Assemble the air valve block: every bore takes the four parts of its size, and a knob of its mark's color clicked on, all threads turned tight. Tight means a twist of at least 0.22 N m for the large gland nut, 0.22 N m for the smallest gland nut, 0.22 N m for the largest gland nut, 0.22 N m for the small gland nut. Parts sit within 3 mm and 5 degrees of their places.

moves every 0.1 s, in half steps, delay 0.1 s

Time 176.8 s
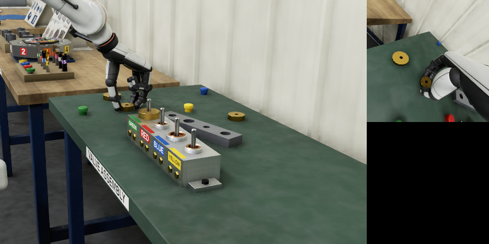C518 R468602604500600500576500565036t521537677i533594678m508595678r486557590l470556581e365491536

Rt501511498i500494499m500495499r500500496l501501496
Rm500495499r500500496l501501497
Rt501512497r500501496l501501497
Rr499501496l500501497
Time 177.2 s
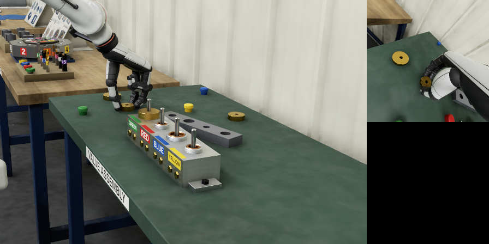C518 R468602604500600500576500565036t521537677i534593678m509595678r486557586l470557577e365491536

R500498500t501513497i499494498m500494498r499501496l500501497
R500494500i499493498r499501496l500501497
R500486498r500501497l500501497
R502472488r500502498l500501498
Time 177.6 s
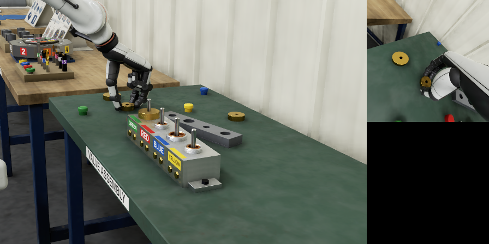C518 R468601604500600500576500565035t521538677i534593678m509595678r486559581l469559573e364491535

R507458477t501513497r500502498
R514446457t501514497m500493498
R522442440t501515496i498492498m500493497r499502499
R526444425
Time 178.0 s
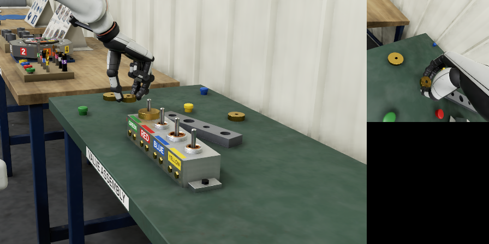C518 R471590595500600500576500565035t521538676i534593678m509595678r486561579l469560572e359490533

R529450415500498502500
R530454409
R532458405
R532464405
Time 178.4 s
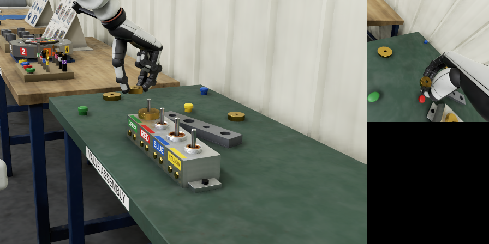C518 R478581576500600501575499566035t521538676i534593678m509595677r485561579l469560572e358490533

R532468405
R533470403498498500500
R533474403
R535476402
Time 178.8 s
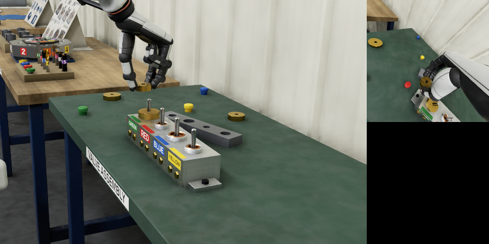C518 R486573553500600501574499567035t521538676i534593678m509595677r485561579l469560572e362490533

R535480402498500502500
R533484403
R533490403
R530498411
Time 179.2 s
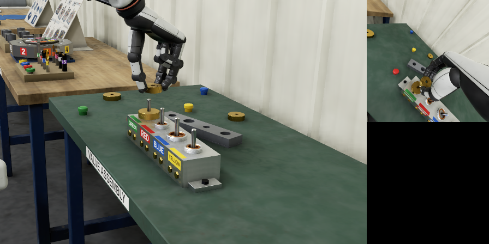C518 R492571535500600501574499567035t521538676i534593678m509595677r485561579l469560572e372491530

R524504422
R517514444498498500500
R511522463
R504524482
